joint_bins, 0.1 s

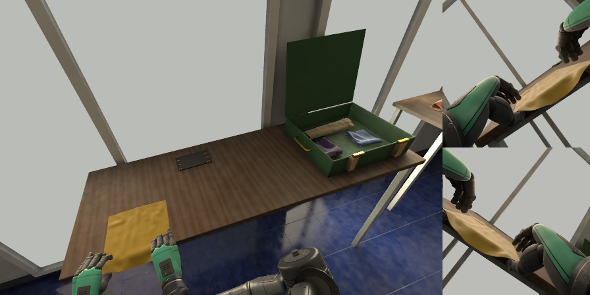R joints 40 42 -98 109 -60 -75 112, 439 -60 19, 78 10 -62, 61 9 79, 29, tips 15 21 125, 21 69 126, 4 61 126, -12 63 122, -28 90 109. L joints 63 44 -123 111 -52 -83 125, 442 107 18, 77 -11 -63, -62 9 -78, 23, tips 15 -24 125, 21 -62 125, 4 -62 126, -12 -64 122, -27 -90 109. Torso joints 324. Base. Camera 54 -214 700, 75 -18 -63, -29 -95 -8

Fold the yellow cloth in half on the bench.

128 127 128 127 128 128 128 48 128 129 128 128 126 128 128 126 128 127 127 128 128 128 128 128 128 128 128 128 128 128 37 128 126 128 128 129 128 128 130 128 128 130 128 128 128 128 128 128 128 128
